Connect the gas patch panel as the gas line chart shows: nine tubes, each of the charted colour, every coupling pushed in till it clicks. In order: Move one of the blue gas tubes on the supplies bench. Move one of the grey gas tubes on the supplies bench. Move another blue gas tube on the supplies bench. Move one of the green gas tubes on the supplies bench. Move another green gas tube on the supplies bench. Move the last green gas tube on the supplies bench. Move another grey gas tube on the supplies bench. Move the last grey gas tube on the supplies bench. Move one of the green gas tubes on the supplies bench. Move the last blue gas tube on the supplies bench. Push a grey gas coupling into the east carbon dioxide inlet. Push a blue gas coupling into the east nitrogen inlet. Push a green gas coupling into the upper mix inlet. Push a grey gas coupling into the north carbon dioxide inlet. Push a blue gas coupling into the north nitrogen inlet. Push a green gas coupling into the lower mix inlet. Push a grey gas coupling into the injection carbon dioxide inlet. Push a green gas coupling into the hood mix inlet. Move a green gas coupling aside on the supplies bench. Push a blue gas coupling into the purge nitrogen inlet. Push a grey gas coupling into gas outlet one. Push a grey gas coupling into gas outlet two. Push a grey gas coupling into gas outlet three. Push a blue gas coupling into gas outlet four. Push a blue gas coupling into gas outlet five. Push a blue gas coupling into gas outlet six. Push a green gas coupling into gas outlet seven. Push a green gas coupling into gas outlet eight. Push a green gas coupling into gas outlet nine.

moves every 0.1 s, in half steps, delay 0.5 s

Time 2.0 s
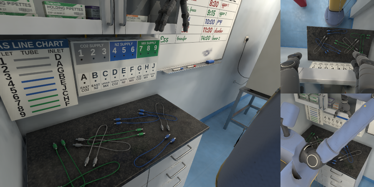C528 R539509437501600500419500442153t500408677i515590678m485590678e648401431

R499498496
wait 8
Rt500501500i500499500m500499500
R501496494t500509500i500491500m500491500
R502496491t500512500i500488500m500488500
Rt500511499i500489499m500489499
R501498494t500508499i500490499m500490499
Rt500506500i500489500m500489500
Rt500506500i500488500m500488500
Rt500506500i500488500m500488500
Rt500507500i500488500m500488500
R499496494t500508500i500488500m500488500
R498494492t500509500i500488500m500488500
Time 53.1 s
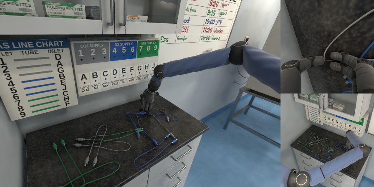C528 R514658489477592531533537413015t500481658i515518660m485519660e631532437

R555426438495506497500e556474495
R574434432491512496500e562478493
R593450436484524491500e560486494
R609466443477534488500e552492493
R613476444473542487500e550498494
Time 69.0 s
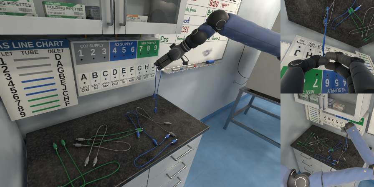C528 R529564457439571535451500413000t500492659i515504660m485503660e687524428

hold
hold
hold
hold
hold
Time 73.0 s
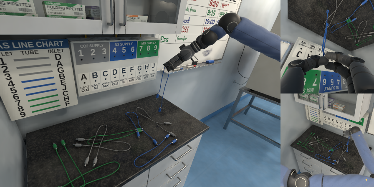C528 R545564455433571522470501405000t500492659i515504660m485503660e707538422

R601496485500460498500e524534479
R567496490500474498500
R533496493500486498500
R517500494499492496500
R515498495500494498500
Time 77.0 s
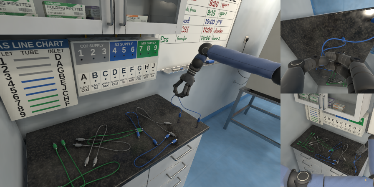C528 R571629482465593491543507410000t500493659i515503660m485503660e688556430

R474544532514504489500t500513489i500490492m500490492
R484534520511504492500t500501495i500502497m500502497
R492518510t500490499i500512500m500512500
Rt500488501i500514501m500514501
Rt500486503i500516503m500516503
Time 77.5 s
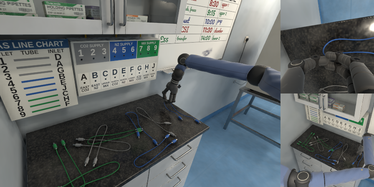C528 R558652501485598509542515410000t500493659i515503660m485503660e662560437

R501496496502500500500t500492502i500512502m500514502
Rt500498500i500508501m500509501
R500496498t500501500i500504501
Rm500502501
Ri500500501m500499501
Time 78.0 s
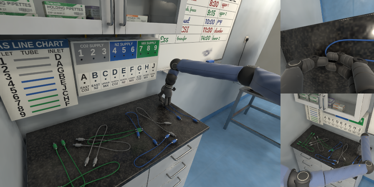C528 R555659505489598515541518411007t500484658i515514659m485512659e657561438

Ri500498500m500498500
R504482491i500497501m500497500
R511466483i500497500m500497499
R519442472i500497500m500496499
R526426456
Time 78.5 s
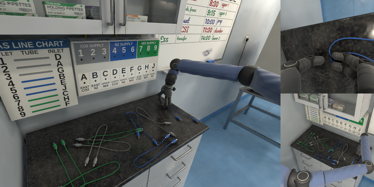C528 R555659505489598515541518411020t500480658i515523660m485524661e657561438

R524426446i500498500m500497500
R516436440m500498500
R508444437498500498500i500499500m500499500
R487452427496502499500
R459460408495504497500
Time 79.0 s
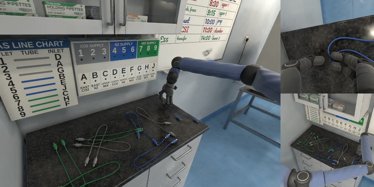C528 R557651501489598516541519411016t500481659i515519661m485519660e664558437

R432468398495504497500
R419474394495504497500e437438511
R413482395493506497500e420440510
R408484399493506497500e407428507
R404492401493506497500e400424502
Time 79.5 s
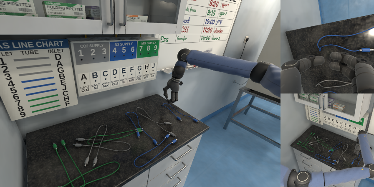C528 R559637485489598515540518410014t500481659i515517661m485517660e668551436

R398488409496506499500e389406494
R396492413495504497500e377408487
R392492420495504497500e376436485
R389492427494506499500e378470484
R386496432494506499500
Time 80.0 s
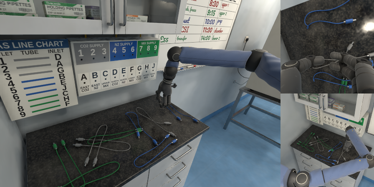C528 R538633458493599512536514408014t500481659i515517661m485517660e648533437

R384496434496506499500
R381496437496506499500
R379496439496504499500e379504468
R378496441496504501500e375504460
R379496445498506500500
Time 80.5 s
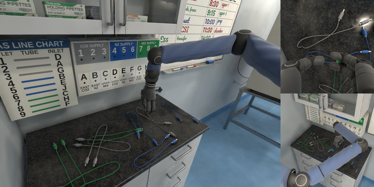C528 R511631437496600509531510405014t500481659i515517661m485517660e616518433

R379498449498506498500
R377496450496506499500
R376498452496504501500
R382498455498504500500e384504424
R396498460498504500500e389488415
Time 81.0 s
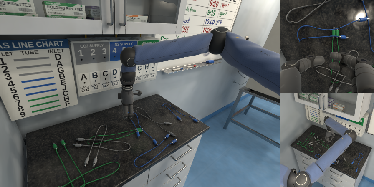C528 R479631421498600505527505404014t500481659i515517661m485517660e583519422

R416496468500504500500e410482420
R438496478500504502500e432492438
R463494487
R485496495500500502500
hold
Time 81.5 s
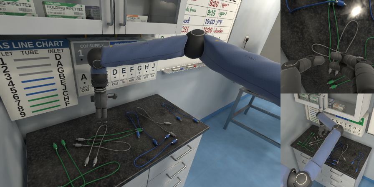C528 R448632408501600501522501402014t500481659i515517661m485517660e552520403

hold
hold
R511496483500498500500
R524496468500496500500
R541496449500492500500
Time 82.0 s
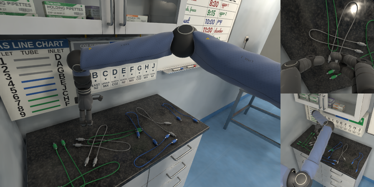C528 R436632404500600500520500402014t500481659i515517661m485517660e543518394

R551498432500490500500
R562498416500488500500
R570496406500486500500e540482526
R574496401500486498500
R572498402498486498500
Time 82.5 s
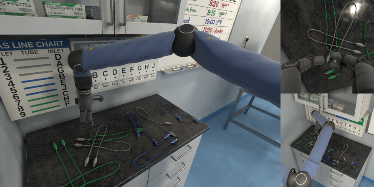C528 R439632400500600500522500402014t500481659i515517661m485517660e548516398

R565500409498486498500
R558498423498488498500
R543498440498490498500e509496504
R530498457
R516498476
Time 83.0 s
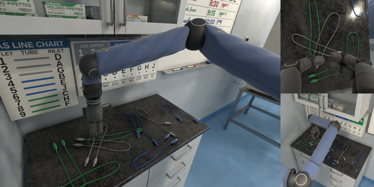C528 R457632378499600502533502406014t500481659i515517661m485517660e559511405

R506498491500498498500
hold
hold
hold
hold
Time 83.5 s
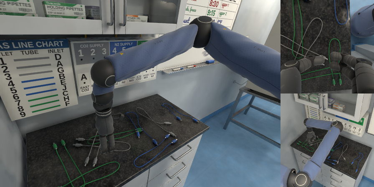C528 R469632363499600501541501409014t500481659i515517661m485517660e563509407

R504518499500502500500
R511542502
R515568503500502500500
R517582503500502500500e497550515
R515588501500502500500
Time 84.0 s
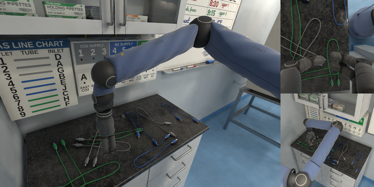C528 R469632363500600501542501409014t500481659i515517661m485517660e562509407

R510582500
R508566498
R506548499
R502528500
R502518498
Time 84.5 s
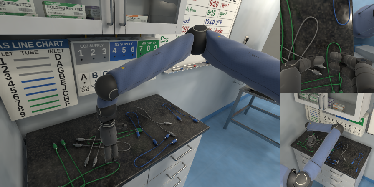C528 R472650364500600500540500408014t500481659i515517661m485517660e561520410

hold
Ri500501500m500501500
Rm500501501
Ri500501501
Rt500500501i500501501m500501501
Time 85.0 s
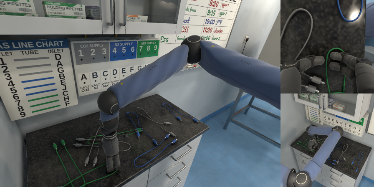C528 R474661364500600500540500408014t500481658i515517660m485517660e560528411

hold
R501502496t500504501i500497501m500497501
Ri500496501m500496501
Rt500504501
R500502498t500504500i500496500m500495500
Ri500496500m500495500
Rt500503500i500496500m500495500
Rt500503501i500496501m500496501
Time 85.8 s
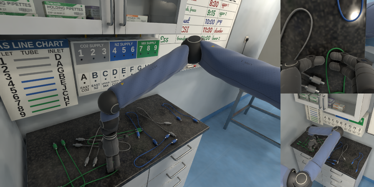C528 R474661364500600500540500408009t500484658i515515660m485515660e560528411

Rt500503501i500496501m500497501
Rt500504501i500496501m500496501
Rt500504500i500495500m500495500
Rt500504500i500495500m500495500
Rt500505500
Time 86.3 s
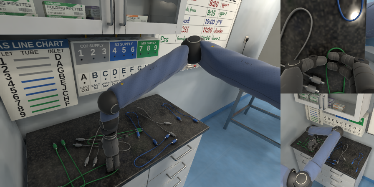C528 R473661364500600500540500408000t500488658i515510659m485509660e560528411

Rt500507496i500495497m500494497
Rt500514491i500489493m500488493
Rt500519485i500484489m500484489
R502502498t500518486
R502496498
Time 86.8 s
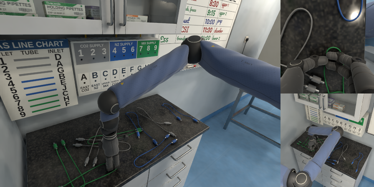C528 R473661364500600500540500408000t500491660i515506661m485506661e560528411

R501484496
R496466493e502482498
R485446485499500504500m500484490e503470495
R472430475497500507500e505470497
R455416462494500511500e503468493
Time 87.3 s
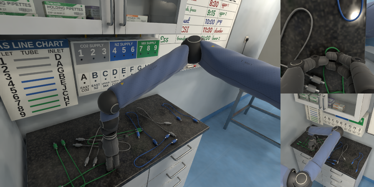C528 R473661364500600500540500408000t500492659i515505660m485505660e560528411

R437406452493498518500e500468492
R425406442492498520500e496472489
R422406438490498522500e496478491
R429404443489498525500e506484499
R437398452489498527500e518482507
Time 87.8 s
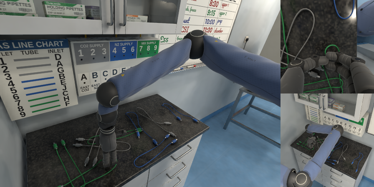C528 R468647360495600498540500408000t500492659i515505660m485505660e561520410

R454402463489498525500t500518486e527484513
R466412472488498523500e532486516
R478426480491498518500i500485490e530494518
R485436485493498516500e528498517
R487442486493500514500e528500517
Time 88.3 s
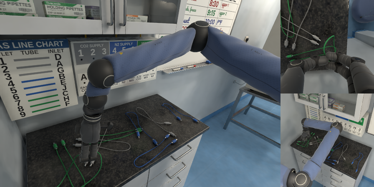C528 R449622345475596489542501409000t500492659i515505660m485505660e561512408

R490444490493500514500e528500517
R492442489495500513500
R494442491495500513500
R494444491495498513500
R494444493495498513500
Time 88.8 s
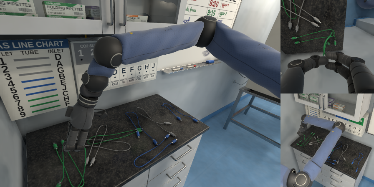C528 R442603340461590482543500410000t500492659i515505660m485505660e568509411

R497446495495500513500
R497444495494500511500e529498514
R499446494494500511500e527498513
R499444494495500513500e529500514
R499442494495498513500e530504516
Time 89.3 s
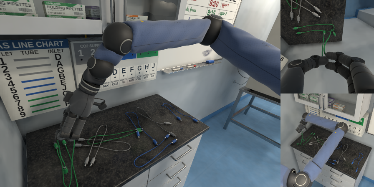C528 R440589338451584477543500410000t500492659i515505660m485505660e575507415

R499438496493498514500e529504514
R499440496493500514500
R501446496494500511500
R501464496497500507500
hold
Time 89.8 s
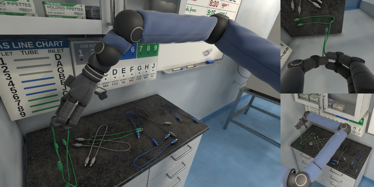C528 R439575337442577473543500410000t500492659i515505660m485505660e582505418

hold
hold
R502498498500500502500
hold
hold
